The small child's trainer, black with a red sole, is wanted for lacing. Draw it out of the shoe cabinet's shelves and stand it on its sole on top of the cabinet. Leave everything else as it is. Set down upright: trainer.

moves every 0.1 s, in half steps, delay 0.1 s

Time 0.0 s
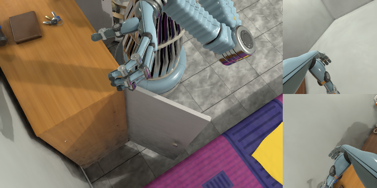C569 R392653429507514401404526497108t516523626i525655627m507655627r489656622l472656603e424694524 L485622319410513458464532588108t516477626i525345627m507345627r489344622l472344603e571673356

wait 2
Lr500512503l500503502
Lr499548501l502530515
Li501500500r500579478l507571508
Lr501575450l509587473
Lr501544452l504560449
Lr501514472l502524457
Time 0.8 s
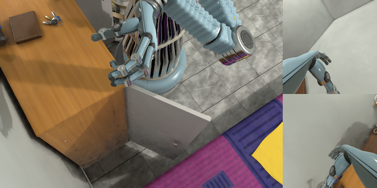C569 R392653429507514401404526497108t516523626i525655627m507655627r489656622l472656603e424694524 L485622319410513458464532588108t516477626i526345627m507345627r489423602l478416611e571673356

Lr501502492l501504481
Lr501501497l502501496
Ll502500497
Ll502500497
Lr500500499l501500497e484524501
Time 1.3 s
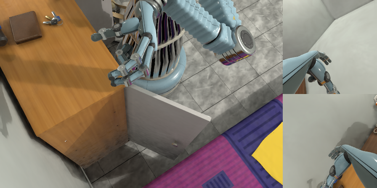C569 R392653429507514401404526497108t516523626i525655627m507655627r489656622l472656603e424694524 L485622319410513458464532588108t516477626i526345627m507345627r490437572l479440567e571673356

Le454558502
R500500500 Ll501500498e433578507
L500498500l501500498e421578511
Le415572517
Ll501499498e411566523
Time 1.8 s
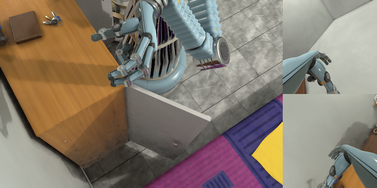C569 R392653429507514401404526497108t516523626i525655627m507655627r489656622l472656603e424694524 L485622318410513459464532588108t516477626i526345627m507345627r490437571l479440564e558688358

Le406558528
Le403550532
Le400542537
Le397532540
Le397522544
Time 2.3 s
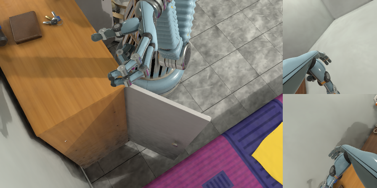C569 R392653429507514401404526497108t516523626i525655627m507655627r489656622l472656603e424694524 L485622318410513459465532588108t516477626i526345627m507345627r490437571l479439563e533702365

Le397512546
Le398504550
L502512493499500498500t500492501i500512500m500512500e447510538
L506532479498502492500t500490502e514530525
L512556465494504489500t500489500i500512500m500512500e561550526
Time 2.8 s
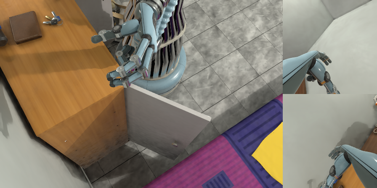C569 R392653429507514401404527497108t516523626i525655627m507655627r489656622l472656603e424694524 L485624318410514459466533588105t516473627i526352628m506351627r490437571l479439563e509706377

L516576459491506486500t500488500i500512500m500512500e583560536
L519590462489508480500t500489500i500512500m500512500e598562548
L522596472489508480500t500493500i500512500m500512500e605556556
L529598486489508480500i500512500m500512500e608548568
L534600500487506479500t500496498i500505500m500505500e608540579
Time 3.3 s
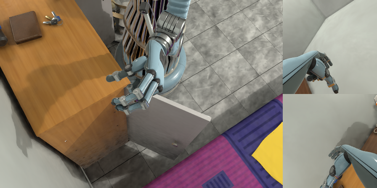C569 R392653428507514401404526497108t516523626i525655627m507655627r489656622l472656603e424694524 L490648308411526464478546586073t516459628i526370627m506370627r490437571l479439563e531720387

L535598516487506479500t500492500i500505500m500505500e606530587
L535596531487504481500t500488500i500503500m500503500e606518592
L535590543488504483500t500499500i500502500m500502500e605506596
L534586552488506483500t500494501i499506500m500506500r500500498l501500498e602492599
L532580559488506483500t500498500i500501500m500501500r500500501l501500500e599478598
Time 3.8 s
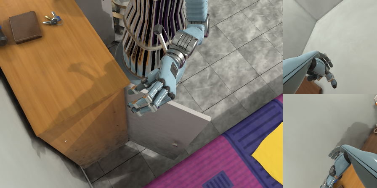C569 R392653429507514401404526497108t516523626i525655627m507655627r489656622l472656603e424694524 L500674316415538463492559580056t516450628i526377627m506377627r490437571l479439563e560727412

L532576567486504483500t500491500i500504500m500504500r500500498l501500498
L529574575487504485500t500498499i500498500m500498500r500500501l501500501
L525568578487506487500i500499500m501500500
L522566581489508487500t500501500i500497500m500498500
L521566584489508487500t500499500
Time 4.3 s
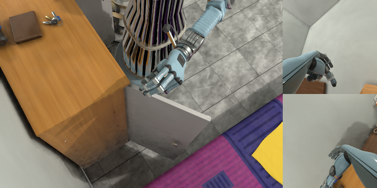C569 R392653429507514401404526497108t516523626i525655627m507655627r489656622l472656603e424694524 L508695335420545460503569572049t516445628i525379627m507379627r491437571l480439563e584718439

L518568582487508487500i500499500
L513572580489508487500m500499500
L508578575491508486500
L504584570491510486500
L501588563491512486500
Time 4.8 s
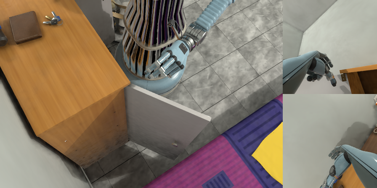C569 R392653429507514401404526497108t516523626i525655627m507655627r489656622l472656603e424694524 L513715357425551458515575564050t516444628i526378627m507378627r491437571l480439563e597702454

L496594554493512485500
L490598547495512485500
L488602540494512483500e504512467
L484602535496514482500e500520460
L482604529496514480500
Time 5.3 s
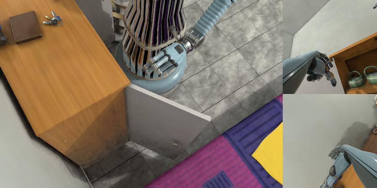C569 R392653429507514401404527497108t516523626i525655627m507655627r489656622l472656603e424694524 L513741370429558460530577557050t516444628i526378627m507378627r491437571l480439563e598702452

L479604526496514480500
L478604522498516480500
L476602518497516478500
L471602516496516476500
L465598509496516474500
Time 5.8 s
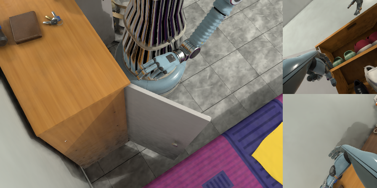C569 R392653429507514401404526497108t516523626i525655627m507655627r489656622l472656603e423694524 L507770377435568466551572548050t516444628i526378627m507378627r491437571l480439563e593711443

L459590505496516476500
L462576500497514478500
L468556498497512484500
L479534499499508490500
L489514499500502494500
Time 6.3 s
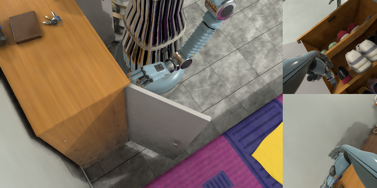C569 R392653429507514401404526497108t516523626i525655627m507655627r489656622l472656603e423694524 L498791378444578471568563537050t516444628i526378627m507378627r491437571l480439563e582720431

hold
hold
hold
L478502490
L454504481498498501500
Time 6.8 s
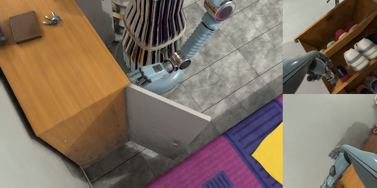C569 R392653429507514401404526497108t516523626i525655627m507655627r489656622l472656603e424694524 L497792378446579471570561537050t516444628i526378627m507378627r491437571l480439563e581720430

L434504473499496503500
L427504471501494502500
L427506469500494500500
L432510472498496501500
L453522479
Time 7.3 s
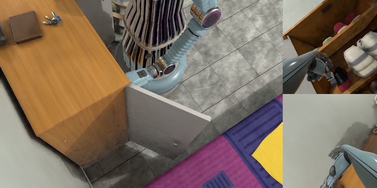C569 R392653429507514401404526497108t516523626i525655627m507655627r489656622l472656603e424694524 L478794370446578468567563539050t516444628i526378627m507378627r491437571l480439563e569726426

L476536491500498500500
L491540497
L495536497
L499522498
L500508500
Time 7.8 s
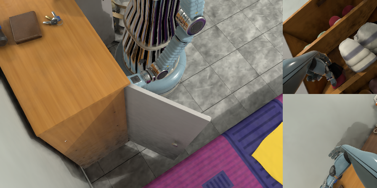C569 R392653429507514401404526497108t516523626i525655627m507655627r489656622l472656603e423694524 L473803367446577467567563539050t516444628i526378627m507378627r491437571l480439563e554730420

hold
hold
Lt500495500i500505500m500505500
hold
Li500505500m500505500
Lt500497499i500505500m500505500
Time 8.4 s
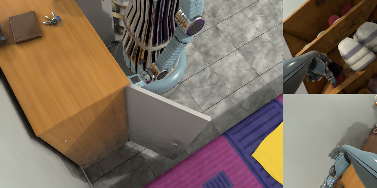C569 R392653429507514401404526497108t516523626i525655627m507655627r489656622l472656603e424694524 L473803367446578468567563540043t516441628i526381627m507381627r491437571l480439563e553730419

Lt500497499i500505500m500505500
Lt500497499i500505500m500505500
Lt500495499i500505500m500505500
Lt500495500i500505500m500505500
Lt499495502i500505500m500505500
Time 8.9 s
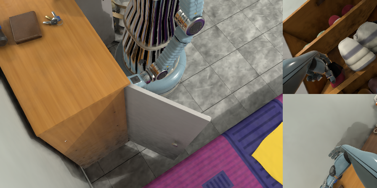C569 R392653429507514401404526497108t516523626i525655627m507655627r489656622l472656603e424694524 L473803367446578468567563540031t517435627i525387628m507387628r491437571l480439563e553730419

Lt500495500i500505500m500505500
Lt500495499i500505500m500505500
Li500505500m500505500
Lt500497499i500505500m500505500
Li500505500m500505500
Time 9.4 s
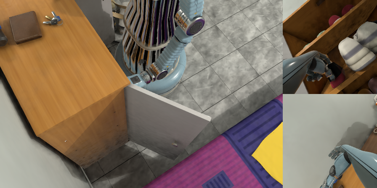C569 R392653429507514401404526497108t516523626i525655627m507655627r489656622l472656603e424694524 L473803367446578468567563540017t516428627i526393628m507395628r491437571l480439563e553730419

Li500505500m500505500
Lt500504501i500506499m500505499
L500500500i500500499m500506500
Lt500498500i500501499m500501499
Lt500490497i499502500m500501499r500500498l500500498
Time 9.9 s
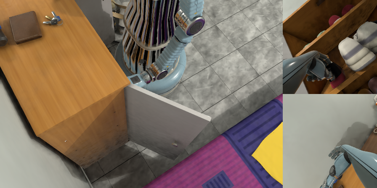C569 R392653429507514401404526497108t516523626i525655627m507655627r489656622l472656603e424694524 L473803367446578468567563540013t516429628i526398627m507401627r491437571l480439563e553730419

Lt500486495i499505499m499502498r500501496l501500496
Li499506499m499505498
Lt501493498i500504499m499504499r500500496l501500496
L500494500m500505499r500500496l501500497
L503488501l501500497
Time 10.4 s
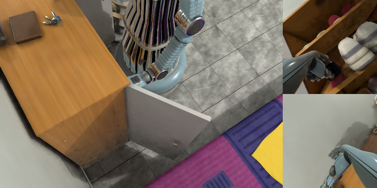C569 R392653429507514401404526497108t516523626i525655627m507655627r489656622l472656603e424694524 L473803367446578468567563540007t516423626i525399627m506400627r491438567l480439559e553730419

L505484503r499500496l501500497
L510480505
L513480506r499500496l500500497
L508486506t501493497l500500497
Lt501492497i499503499m499505498r500499497
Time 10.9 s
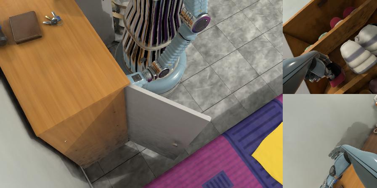C569 R392653429507514401404526497108t516523626i525655627m507655627r489656622l472656603e424694524 L475799368446578468567563540007t516423626i525399627m507401627r491438562l479439554e560729423

L500498500i499504499m499506498l500499498
Lt501492497r500498499
Lt501491497r499498499
Lr499498499
hold
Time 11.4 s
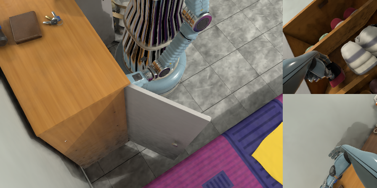C569 R392653429507514401404526497108t516523626i525655627m507655627r489656622l472656603e424694524 L475798369446578468567563540006t516423626i525399627m506401627r491437559l478438551e560729423

hold
L520494504500504500500
L540490508500510500500
L563486511500518500500
L576480513500522500500
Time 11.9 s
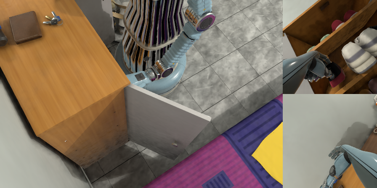C569 R392653429507514401404526497108t516523626i525655627m507655627r489656622l472656603e424694524 L479798370446578470569562538006t516423626i525399627m506401627r490436558l478438551e565727423

L590476517500526500500
L599470518500530500500
L599464518501530497500
L595456520501532497500
L590446519500532500500
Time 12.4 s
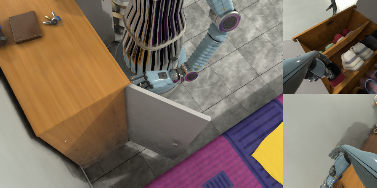C569 R392653429507514401404526497108t516523626i525655627m507655627r489656622l472656603e424694524 L503790375442580484577561520006t516423626i525399627m506401627r490436558l478438551e586716415

L584438519500534500500
L573426518502532499500
L560416516500532500500
L541406510501530502500
L527398504501526504500
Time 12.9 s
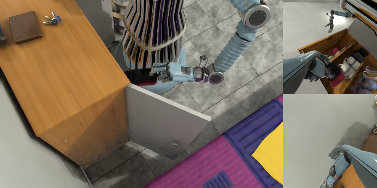C569 R392653429507514401404526497108t516523626i525655627m507655627r489656622l472656603e424694524 L525772381441581502581559496006t516423626i525399627m506401627r490436558l478438551e604696405

L513394502501522504500
L502392499501518504500
L497392497501516504500
L493392498502512506500
L491394497502510506500
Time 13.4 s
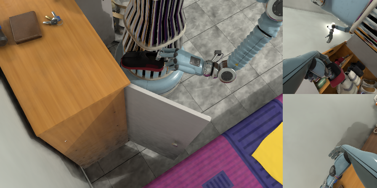C569 R392653429507514401404526497108t516523626i525655627m507655627r489656622l472656603e424694524 L528743382443581514578559481006t516423626i525399627m506401627r490436558l478438551e612671395

L489394497500508506500
L486394496e513434513
L482394495502500506500e532484565
L476396491501498504500m500506497r500499499e535528589
L468400485499494503500e524534572
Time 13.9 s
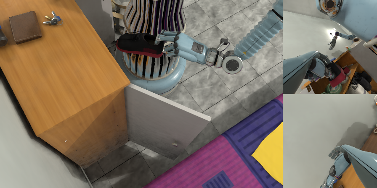C569 R392653428507514401404526497108t516523626i525655627m507655627r489656622l472656603e424694524 L524714382442579519575561476006t516423626i525399627m506401627r490436558l478438551e617653398

R500500500 L453406479501490502500e511524541
L441414475501488502500e503532516
L431428470501484502500e492542496
L423440464501480502500e487546481
L415452458501478502500e480536458
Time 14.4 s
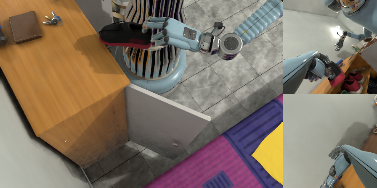C569 R392653429507514401404526497108t516523626i525655627m507655627r489656622l472656603e424694524 L511690376442580513578560482006t516423626i525400627m507401627r490435557l478438551e619660407

L410466456498478501500e469510432
L407478454498478501500e463492419
L405490453500478500500e455490414
L405504453500476500500e444496413
L407518454497476499500
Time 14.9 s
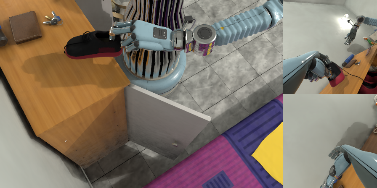C569 R392653429506514401404526497108t516523626i525655627m507655627r489656622l472656603e424694524 L486682364441581503581559497005t516423626i525400627m507401627r490435557l478438551e610661388

L417532460497480499500
L432542465497484499500
L453548478500488500500
L470550487500492500500
L485544492
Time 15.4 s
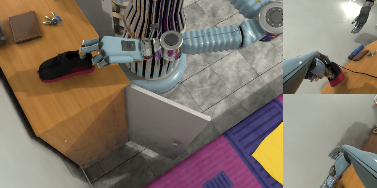C569 R392653428507514401404527497108t516523626i525655627m507655627r489656622l472656603e424694524 L466691354443582494581558510005t516423626i525400627m507401627r490435557l478438551e595666370

L492534494
L497520499
hold
hold
hold
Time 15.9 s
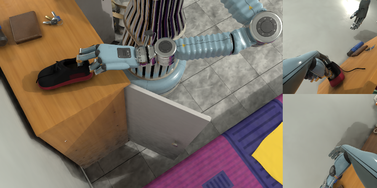C569 R392653429507514401404526497108t516523626i525655627m507655627r489656622l472656603e424694524 L463698353443582493581558511005t516423626i525400627m507401627r490435557l478438551e593672370

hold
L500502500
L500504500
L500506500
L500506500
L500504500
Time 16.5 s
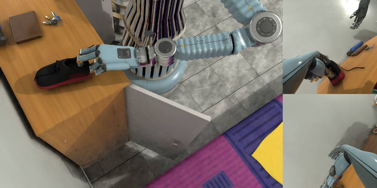C569 R392653429507514401404526497108t516523626i525655627m507655627r489656622l472656603e424694524 L463699352443582492581557511003t517420625i525400627m507401627r490435557l478438551e593673370

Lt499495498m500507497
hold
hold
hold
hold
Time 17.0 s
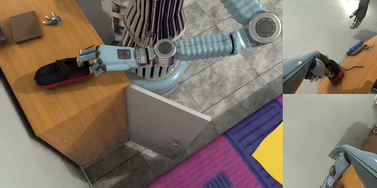C569 R392653429507514401404526497108t516523626i525655627m507655627r489656622l472656603e424694524 L463699352443582492581557511003t516420625i525400627m508401627r490435557l478438551e592673370

L501500502499500498500t500497499i500502500m499503499
L500500500499500496500t501500500i500500501m500501500
L498498501t500503500i500498500m500498500
L500498500501500497500t500505500i500496500m500496500
Lt499508502i500489499m500487499r500500502l500500502
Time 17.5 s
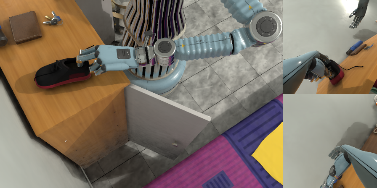C569 R392653429507514401404526497108t516523626i525655627m507655627r489656622l472656603e424694524 L463699352445583492582556511005t516421625i525399628m508400628r490435557l478438551e592671369

L501498502t500522502i501475499m500473499r500504505l501501505
Lt501523502i500475500r500500506l501501504
L500496500499500498500t501517501i500485500m499486500r500503507l502501507
Lt500513501i500496500r500499509l501499504
L500494500r500500507l500499503
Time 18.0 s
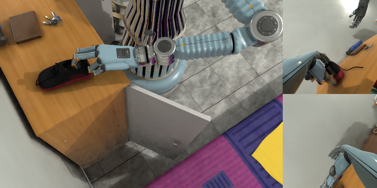C569 R392653429507514401404526497108t516523626i525655627m507655627r489656622l472656603e424694524 L463699352446584493583555511057t516446629i525372627m507373627r491437564l479439557e592669368

L500482500t500500498l501500502
L503468501499500503500r500500502l501500502
L507456502499500504500r500500501
L514450504500500506500l501500502
L542454505500502506500
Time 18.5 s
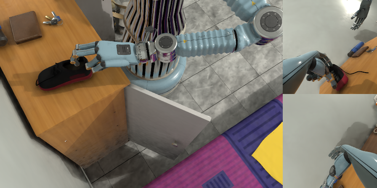C569 R392653429507514401404526497108t516523626i525655627m507655627r489656622l472656603e424694524 L464692352445583492582556511060t516449628i525372627m507373627r491437571l479439561e593664368

L570462509499504509500
L585472510499504511500
L585478510499506511500
L570484509
L551490507499504504500
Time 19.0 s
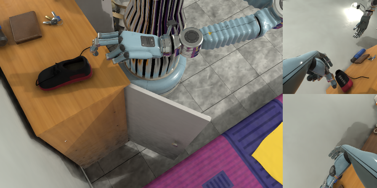C569 R392653428507514401404526497108t516523626i525655627m507655627r489656622l472656603e424694524 L481682355438578493578562508060t516449628i525372627m507373627r491437572l480439562e608665385

L527494504
hold
hold
hold
hold
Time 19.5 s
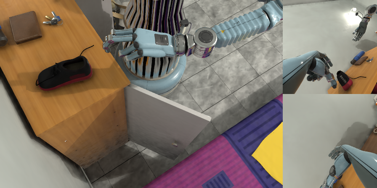C569 R392653429507514401404526497108t516523626i525655627m507655627r489656622l472656603e424694524 L488681356436577494577564506060t516449628i525372627m507373627r491437572l480439562e612666391

hold
hold
hold
hold
hold
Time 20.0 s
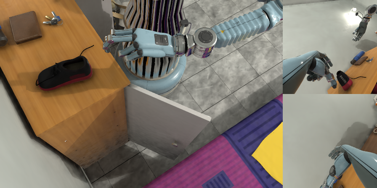C569 R392653429507514401404526497108t516523626i525655627m507655627r489656622l472656603e424694524 L488681356436577494577564506060t516449628i525372627m507373627r491437572l480439562e612666391

hold
hold
hold
hold
hold
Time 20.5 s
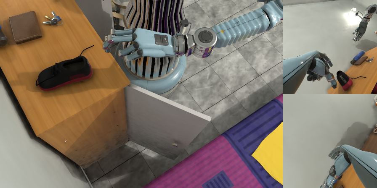C569 R392653429507514401404526497108t516523626i525655627m507655627r489656622l472656603e424694524 L488681356436577494577564506060t516449628i525372627m507373627r491437572l480439562e612666391

done
